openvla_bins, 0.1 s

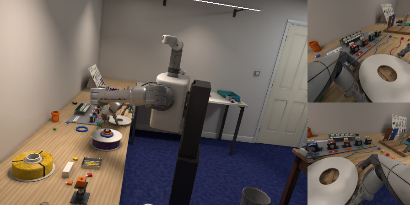R -225 113 1970, -39 92 -11, -75 -24 62, 104, tips 9 -10 133, 26 111 135, 6 113 135, -11 43 72. L -333 143 1806, 10 78 61, 89 20 -40, 104, tips 9 10 133, 26 -112 135, 7 -113 135, -11 -44 71. Base. Camera 1513, 14 -95 -27

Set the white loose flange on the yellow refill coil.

128 131 129 128 128 128 255 128 128 128 128 128 128 128 128 128 128 128 128 128 130 129 128 128 128 255 128 128 128 128 128 128 128 128 128 128 128 128 128 128 128
